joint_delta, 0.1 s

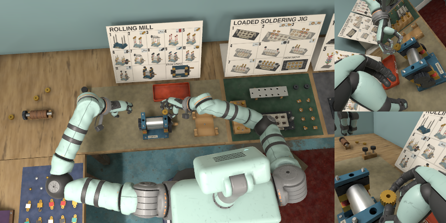R joints 60 18 -49 102 71 -72 79, 425 151 138, -34 53 -77, 85 53 -1, 9, tips 10 24 88, 15 55 94, 5 37 53. L joints 25 84 -3 112 141 -89 -14, 414 323 213, 0 -1 -100, -34 94 -1, 34, tips 13 -16 105, 18 -63 105, 3 -63 106. Torso joints 227. Base. Camera 16 182 1364, 32 -3 -95, -9 -100 1

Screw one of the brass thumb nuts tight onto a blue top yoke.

R480485496533405465621491t508520492i505477482m500499501 L500500500499500499499501t500500500i500500500m500500500
